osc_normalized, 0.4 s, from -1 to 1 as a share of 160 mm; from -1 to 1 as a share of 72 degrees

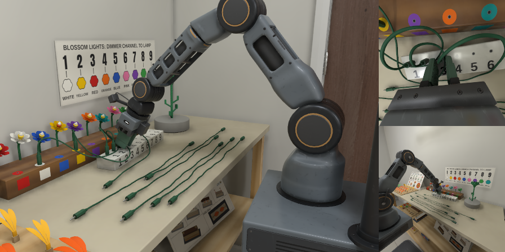R 610 -37 59, 48 2 -88, 3 -100 0, 20. Base. Camera 51 790 366, 37 -89 -25, -92 -38 0

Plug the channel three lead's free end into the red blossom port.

[-0.022, 0.001, 0.035, 0.000, 0.000, 0.000, 0.58, 0.000, 0.000, 0.000]
